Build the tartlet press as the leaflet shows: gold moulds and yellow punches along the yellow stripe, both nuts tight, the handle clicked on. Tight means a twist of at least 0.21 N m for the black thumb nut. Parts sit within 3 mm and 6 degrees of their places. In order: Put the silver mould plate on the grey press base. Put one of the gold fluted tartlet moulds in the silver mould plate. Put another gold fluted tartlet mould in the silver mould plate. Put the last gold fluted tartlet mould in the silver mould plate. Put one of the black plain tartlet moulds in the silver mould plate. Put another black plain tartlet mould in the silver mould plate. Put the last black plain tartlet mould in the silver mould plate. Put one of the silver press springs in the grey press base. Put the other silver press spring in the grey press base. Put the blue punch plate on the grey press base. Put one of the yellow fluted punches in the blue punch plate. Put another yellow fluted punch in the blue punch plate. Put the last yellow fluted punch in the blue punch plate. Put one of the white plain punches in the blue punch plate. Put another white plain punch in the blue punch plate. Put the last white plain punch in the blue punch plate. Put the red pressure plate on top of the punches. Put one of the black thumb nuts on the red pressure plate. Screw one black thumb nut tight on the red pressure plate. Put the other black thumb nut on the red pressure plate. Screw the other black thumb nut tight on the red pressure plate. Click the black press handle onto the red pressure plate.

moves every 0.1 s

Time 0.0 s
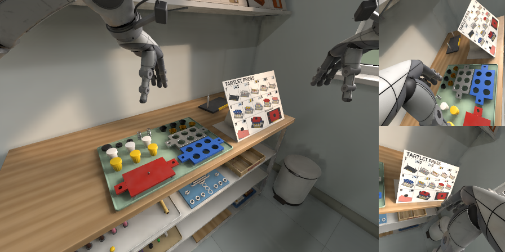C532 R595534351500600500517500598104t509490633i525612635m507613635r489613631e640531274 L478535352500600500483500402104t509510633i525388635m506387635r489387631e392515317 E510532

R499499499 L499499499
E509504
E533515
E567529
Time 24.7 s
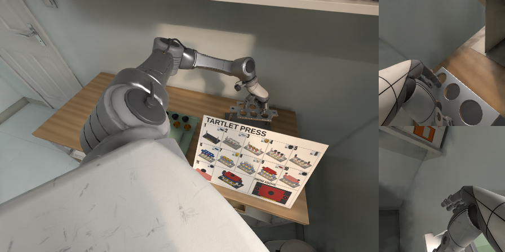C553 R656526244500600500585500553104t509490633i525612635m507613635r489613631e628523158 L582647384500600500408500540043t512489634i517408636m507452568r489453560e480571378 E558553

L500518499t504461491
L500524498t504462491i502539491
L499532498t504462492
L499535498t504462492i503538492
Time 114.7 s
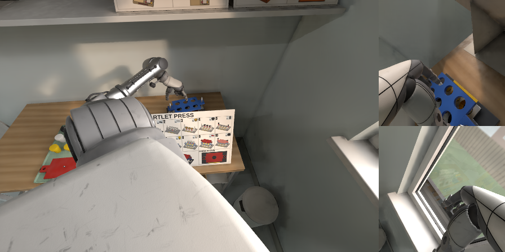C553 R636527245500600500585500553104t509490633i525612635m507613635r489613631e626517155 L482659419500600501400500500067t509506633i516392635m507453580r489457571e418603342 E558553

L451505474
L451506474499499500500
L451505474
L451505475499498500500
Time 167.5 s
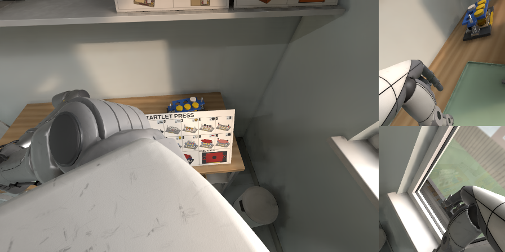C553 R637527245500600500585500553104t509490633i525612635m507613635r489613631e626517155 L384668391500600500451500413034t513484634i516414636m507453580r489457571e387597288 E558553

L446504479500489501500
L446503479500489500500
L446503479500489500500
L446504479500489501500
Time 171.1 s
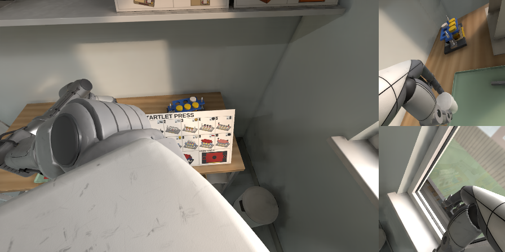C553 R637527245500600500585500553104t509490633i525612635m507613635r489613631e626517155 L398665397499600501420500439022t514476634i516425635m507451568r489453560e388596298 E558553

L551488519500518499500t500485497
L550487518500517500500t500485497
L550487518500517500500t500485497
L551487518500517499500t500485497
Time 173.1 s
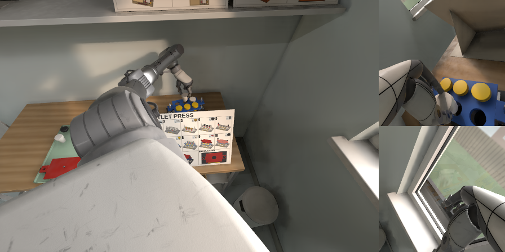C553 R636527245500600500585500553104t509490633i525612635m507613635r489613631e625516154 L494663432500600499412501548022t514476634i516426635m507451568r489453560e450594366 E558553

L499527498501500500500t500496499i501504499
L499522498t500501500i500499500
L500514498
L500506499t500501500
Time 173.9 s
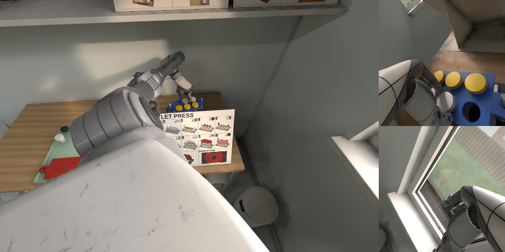C553 R636527245500600500585500553104t509490633i525612635m507613635r489613631e625517154 L494672433500600500412500548031t513482634i516417636m507452570r489454562e458596367 E558553

Lt500503500i500495500m500500506r500503507
Lm500500507r500502507
L500497498m500500506
L499487498r500500503
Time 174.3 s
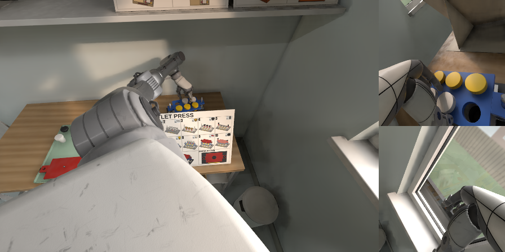C553 R636527245500600500585500553104t509490633i525612635m507613635r489613631e625517154 L494672432500600500412500548034t513484634i516414636m507453579r489457570e458596367 E558553

L496477497500499500500m500500502
L484470493500494500500
L471470488500488500500e443496483
L460477484500484499500
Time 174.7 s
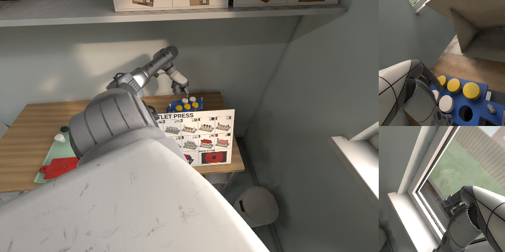C553 R636527245500600500585500553104t509490633i525612635m507613635r489613631e625517154 L488662430499600501408499540034t513484634i516414636m507453580r489457571e441595362 E558553

L455488482500482499500
L453497482500481499500
L453501482499481499500
L453503482499481499500
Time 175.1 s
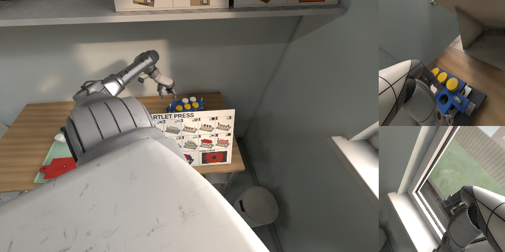C553 R636527245500600500585500553104t509490633i525612635m507613635r489613631e626517155 L469659424500600501401500514034t513484634i516414636m507453580r489457571e419595349 E558553

L453504482500481500500
L452504482500481500500
L452503482500481500500
L453503482500481500500
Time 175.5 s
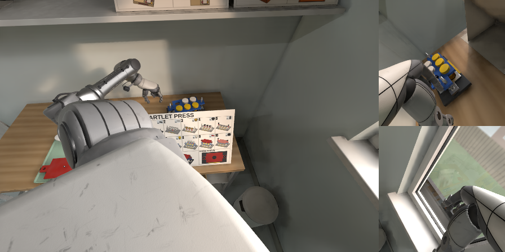C553 R636527245500600500585500553104t509490633i525612635m507613635r489613631e626517155 L447661416500600500401500483034t513484634i516414636m507453580r489457571e404595334 E558553

L454503483500481500500
L453503483500481500500
L453503483500481500500
L454504482500482500500
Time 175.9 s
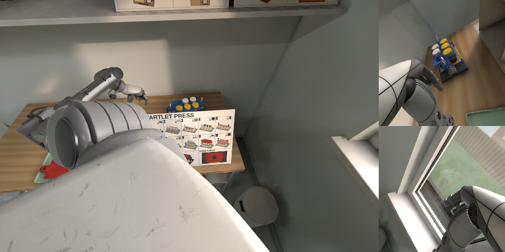C553 R637527245500600500585500553104t509490633i525612635m507613635r489613631e626517155 L430662411500600500409500459034t513484634i516414636m507453580r489457571e394595319 E558553

L454504482500482500500
L454503482500481500500
L453503483500481501500
L453503483500481501500
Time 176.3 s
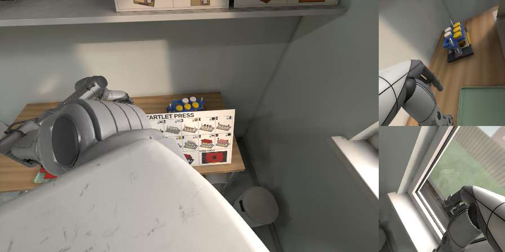C553 R637527245500600500585500553104t509490633i525612635m507613635r489613631e626517155 L408664403500600500425500433034t513484634i516414636m507453580r489457571e389595305 E558553

L454503482500481500500
L454503482501481500500
L453503483501481501500
L453503483500481501500
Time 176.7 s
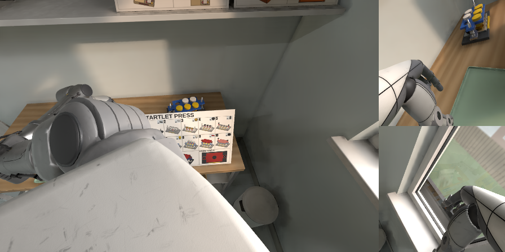C553 R637527245500600500585500553104t509490633i525612635m507613635r489613631e626517155 L388666396500600500447500415034t513484634i516414636m507453580r489457571e386595294 E558553

L454503482500482501500
L454503483500482500500
L453503482500481500500
L453503483500481501500
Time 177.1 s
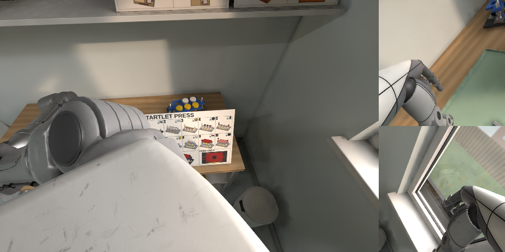C553 R637527245500600500585500553104t509490633i525612635m507613635r489613631e626517155 L369667389501600500472500404034t513484634i516414636m507453580r489457571e385594287 E558553

L453503482500481501500
L454503483501481501500
L453503483501481501500
L454504483500481501500
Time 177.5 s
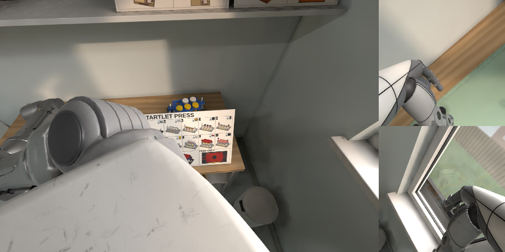C553 R637527245500600500585500553104t509490633i525612635m507613635r489613631e626517155 L349669383500600500499500400034t513484634i516414636m507453580r489457571e385595283 E558553

L454503483500481501500
L454503483500481501500
L453504483500481501500
L453505484500481501500
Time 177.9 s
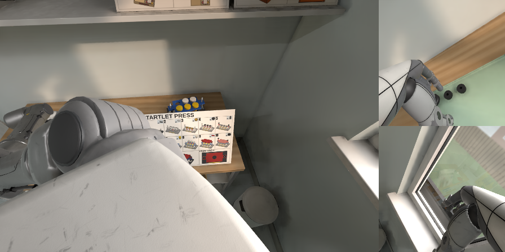C553 R637527245500600500585500553104t509490633i525612635m507613635r489613631e626517155 L329671376500600500527500404034t513484634i516414636m507453580r489457571e385595285 E558553

L456508484500482501500
L465515488500486501500
L477519492500490501500
L489514497
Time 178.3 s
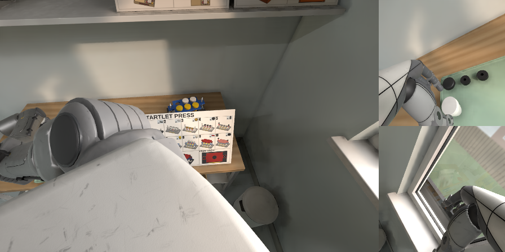C553 R637527245500600500585500553104t509490633i525612635m507613635r489613631e627517155 L317677371501600500544500410034t513484634i516414636m507453580r489457571e387596293 E558553

L496505498499498501500
hold
L500498499500500501500
hold
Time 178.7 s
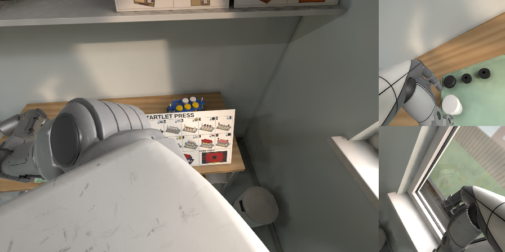C553 R637527245500600500585500553104t509490633i525612635m507613635r489613631e626517155 L316678371500600500545500411034t513484634i516414636m507453580r489457571e387596294 E558553

hold
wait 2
L500500500
L500500501
hold
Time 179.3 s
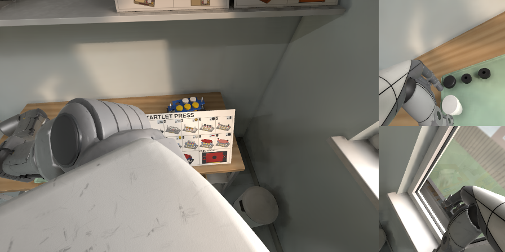C553 R637527245500600500585500553104t509490633i525612635m507613635r489613631e626517155 L316678371500600500545500410034t513484634i516414636m507453580r489457571e388597295 E558553

hold
hold
L501505498500496500500
L502511498500493500500t500499500i500502500
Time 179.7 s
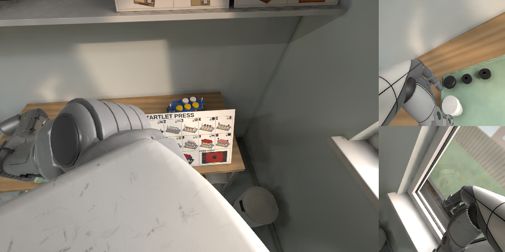C553 R637527245500600500585500553104t509490633i525612635m507613635r489613631e627517155 L316679372500600500546500411034t513484634i516414636m507453580r489457571e388597295 E558553

L502514499t501496500i500506500
L501512499t501492500i500509500
L500507499t502490500i500506500
Lt502491500i500506500
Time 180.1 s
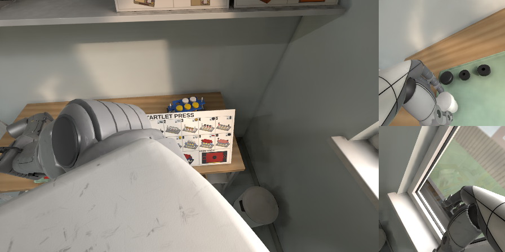C553 R637527245500600500585500553104t509490633i525612635m507613635r489613631e626517155 L317683371500600500550500413025t514478634i516421636m507453580r489457571e390600297 E558553

Lt500500499i500504499
L500499499t500496499i501510498m500500498r500500498
L501498500t500490497i502515496m500500496r500500497
L507490502500503500500t501487497r500500497
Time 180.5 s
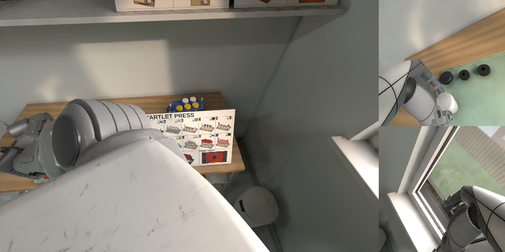C553 R637527245500600500585500553104t509490633i525612635m507613635r489613631e627517155 L317684372500600500550500413022t514477634i517426635m507453578r489457569e390600297 E558553

L514482504500506500500t501485497i501513497m500500497r500500497
L527481508500512500500t501485497m500500497r500500497
L538486511501517499500t501485497m500500497r500500497
L543490513501519499500t501486497m500500497r500499497
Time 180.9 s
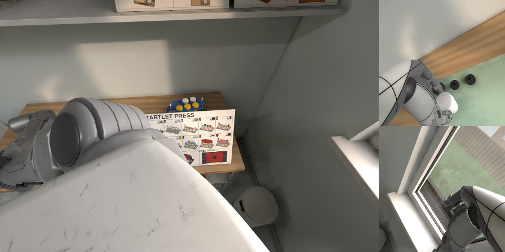C553 R637527245500600500585500553104t509490633i525612635m507613635r489613631e627517155 L327677375499600500536500407021t514476634i516425635m507452573r489456565e388598288 E558553

L544491515500520499500t501486497i502514497m500500497r500499497
L544491515500520499500t501486498m500500497r500499497
L544491515500520499500t501486498m500500497
L544491514500520499500t501486498m500499497r500499498
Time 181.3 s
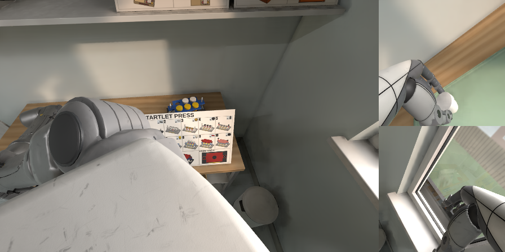C553 R637527245500600500585500553104t509490633i525612635m507613635r489613631e626517155 L345674382499600500508500400021t514476634i517426635m507452570r489455562e387597284 E558553

L544490515500520499500t501486497
L543490514500520498500t501486497r500498499
L543491514500520498500t501486497
L544491515500520499500t501486497
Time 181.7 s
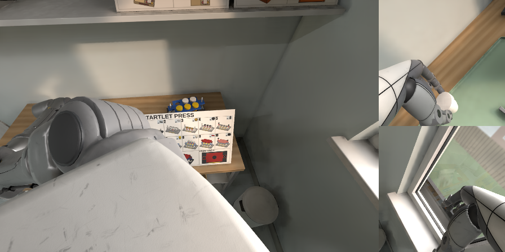C553 R637527245500600500585500553104t509490633i525612635m507613635r489613631e626517155 L361671387499600500483500401022t514476634i517425635m507451568r489454560e385595286 E558553

L544490516500520499500t501486497
L544490515500520499500t501486497
L544491514500520499500t501486497
L543491514500520499500t501486497
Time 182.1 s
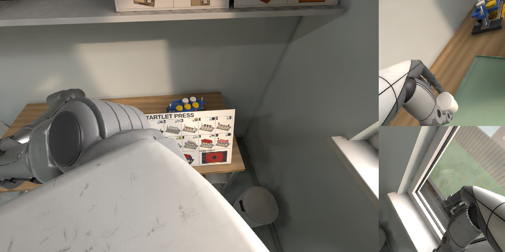C553 R637527245500600500585500553104t509490633i525612635m507613635r489613631e626517155 L382667394499600500453500412022t514476634i517425635m507451568r489453560e385594291 E558553

L543490515500520499500t501486497
L544490515500520499500t501486497
L543490515500520499500t501486497
L542490514500519499500t501486497
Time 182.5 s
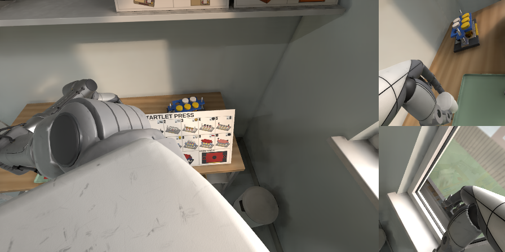C553 R637527245500600500585500553104t509490633i525612635m507613635r489613631e626517155 L400663401499600500429500429022t514476634i517425635m507451568r489453560e386593301 E558553

L543490514500519499500t501486497
L543490514500520500500t501486497
L543490515500520500500t501486497
L543490515500519499500t501486497
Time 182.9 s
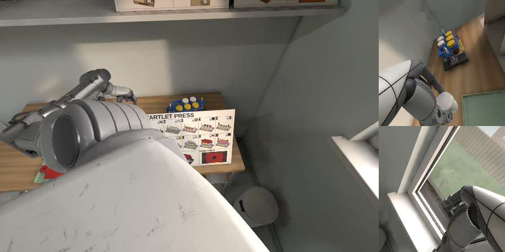C553 R637527245500600500585500553104t509490633i525612635m507613635r489613631e626517155 L419660407499600500412499452022t514476634i517425635m507451568r489453560e390592313 E558553

L543490514500519499500t501486497
L542490514500519500500t501486497
L542490514500519500500t501486497
L543490514500520500500t501486497
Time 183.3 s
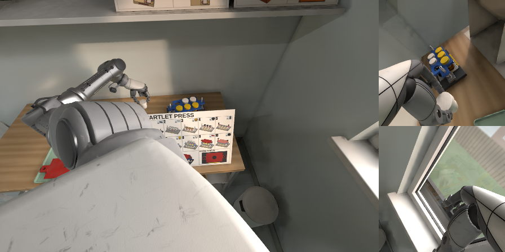C553 R637527245500600500585500553104t509490633i525612635m507613635r489613631e626517155 L437656414500600500402500478022t514476634i517425635m507451568r489453560e397592327 E558553

L543490514500520500500t501486497e524494539
L543489514500519500500t501486497
L543490514500519499500t501486497
L542490514500519499500t501486497
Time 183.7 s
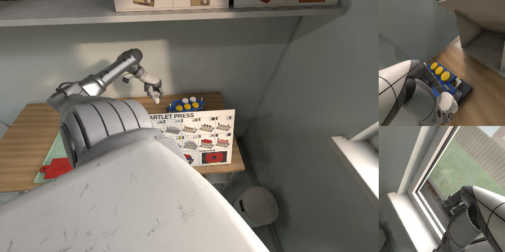C553 R636527245500600500585500553104t509490633i525612635m507613635r489613631e626517155 L455653420500600500400500507022t514476634i517425635m507451568r489453560e408590342 E558553

L543491514500519500500t501486497
L543495514500519500500t501486497
L542502514500519500500t501486497
L537516512500517500500t501486497
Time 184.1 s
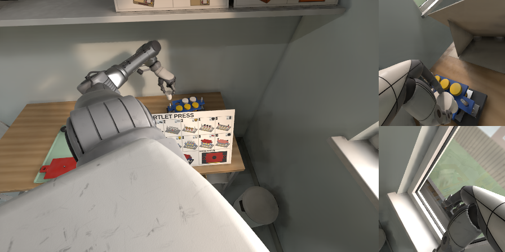C553 R636527245500600500585500553104t509490633i525612635m507613635r489613631e626517154 L473652426500600500406500535022t514476634i517425635m507451568r489453560e425590357 E558553

L531529509500514500500t501486497
L518534505501508500500t501486497
L507531501t500489498i501510498
L500528498t500496499i500503499
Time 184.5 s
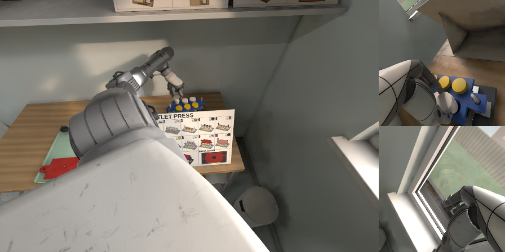C553 R636527245500600500585500553104t509490633i525612635m507613635r489613631e625517154 L481666429500600499412501547022t514476634i517425635m507451568r489453560e441594363 E558553

L499523497t500501500i500499500
L499514498
L500506499t500501500
Lt500501500i501500500
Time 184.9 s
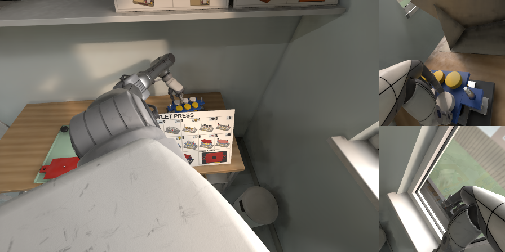C553 R636527245500600500585500553104t509490633i525612635m507613635r489613631e626517154 L481673429501600500412500547024t514478634i516423636m507451568r489453560e446597363 E558553

Lt499503500i500498500
Lt499506500i500493500m500501504r500501503
Lt499506500i499490500m500501506r500503506
Li500494500m500500506r500503507
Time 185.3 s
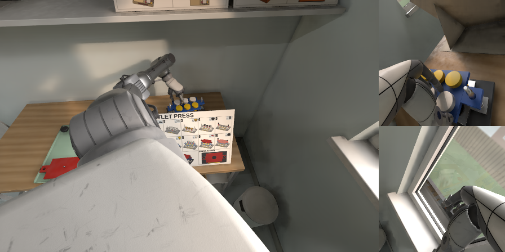C553 R636527245500600500585500553104t509490633i525612635m507613635r489613631e626517154 L481673429500600500412500547032t513483634i516416636m507452571r489455563e446597363 E558553

Lt500501500m500500507r500502507
L500498498m500500506
L500497497r500500503
Lm500500502
